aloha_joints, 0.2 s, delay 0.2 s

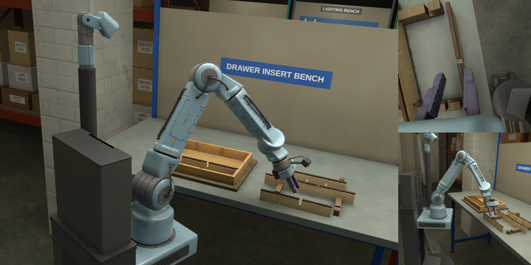R joints -6 27 -39 118 -26 17 -123, 485 -279 964, 21 -52 -83, -93 -37 0, 30. Torso joints 476. Base. Camera -686 -907 1631, 68 65 -35, 71 -70 6
[-0.098, 0.469, -0.684, 2.066, -0.451, 0.301, -2.150, 0.42, 0.476, 0.000, 0.000, 0.000]

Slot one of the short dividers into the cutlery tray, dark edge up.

[-0.096, 0.571, -0.686, 2.102, -0.417, 0.162, -2.060, 0.24, 0.476, 0.000, 0.000, 0.000]
